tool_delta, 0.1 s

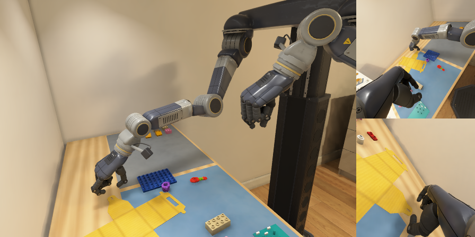R -242 446 584, -11 98 14, -78 0 -63, 22, tips 17 21 106, 16 73 107, 6 44 74, -10 40 66, -21 39 60. L 194 198 506, 14 98 17, 99 -14 -1, 3, tips 15 -34 125, 16 -60 125, 6 -44 74, -10 -40 66, -22 -39 59. Base. Camera 1263, -2 33 94, 100 5 0

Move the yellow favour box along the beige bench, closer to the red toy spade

R504501522500501500500t500500499i500500500m500500500l500500500 L500500500500500500501t500500500i499500500m500500500r500500499l500500500 B500500500
